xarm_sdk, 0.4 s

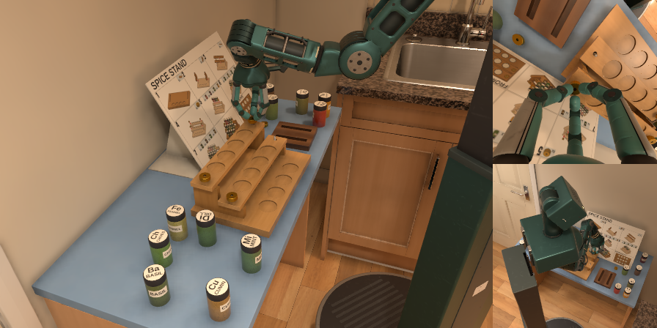R 401 307 135, 0 0 -100, -73 68 0, 12, tips 0 -13 153, 14 8 153, -13 7 152. Base. Camera -496 797 680, 73 -38 -57, -48 -88 -3
arm.set_servo_cartesian([400.5, 306.7, 135.3, 179.9, -0.1, -132.8])
arm.set_gripper_position(70)
arm.move_thumb(0.0, -12.6, 152.9)
arm.move_index(13.8, 8.0, 153.4)
arm.move_middle(-12.7, 7.3, 152.3)
base.move(0.0, 0.0, 0.0)

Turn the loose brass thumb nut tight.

arm.set_servo_cartesian([399.6, 305.3, 136.5, 179.7, -0.3, -82.6])
arm.set_gripper_position(71)
arm.move_thumb(0.0, -12.6, 152.8)
arm.move_index(13.6, 7.2, 153.5)
arm.move_middle(-12.3, 7.0, 152.8)
base.move(0.2, 0.0, 0.0)
